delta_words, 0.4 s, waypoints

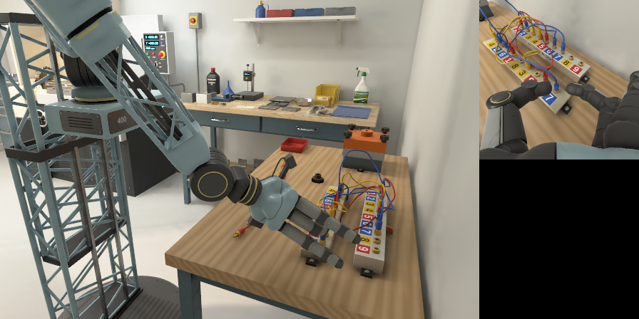R 175 378 629, 83 50 22, 27 -1 -96, 24, tips 0 -25 158, 30 125 157, 0 22 160, -30 115 165. Base. Camera 1350, 0 35 94, 100 0 0

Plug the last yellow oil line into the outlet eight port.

R left 3 up 3 tipaway 0 close 2t500500500i500500500m500500500r500506495 B500500500
